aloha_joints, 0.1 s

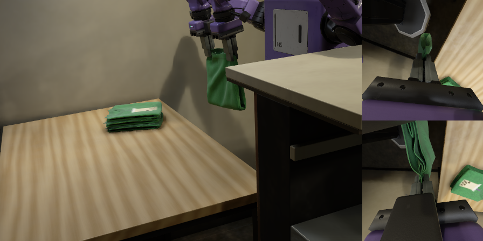R joints 121 50 78 121 -19 -117 10, 354 -151 274, -16 -3 -99, 98 14 -17, 7. L joints 134 17 69 108 -14 -89 20, 334 -16 274, -16 -2 -99, 98 15 -16, 7. Torso joints 747. Base. Camera 944 1211 526, -30 -90 -32, -93 35 -8
[2.341, 0.291, 1.200, 1.892, -0.251, -1.552, 0.341, 0.08, 2.114, 0.869, 1.357, 2.118, -0.335, -2.037, 0.182, 0.08, 0.747, 0.000, 0.000, 0.000]

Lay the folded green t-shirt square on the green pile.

[2.332, 0.288, 1.194, 1.876, -0.244, -1.558, 0.339, 0.06, 2.107, 0.862, 1.355, 2.102, -0.336, -2.040, 0.174, 0.05, 0.747, 0.038, 0.000, 0.001]
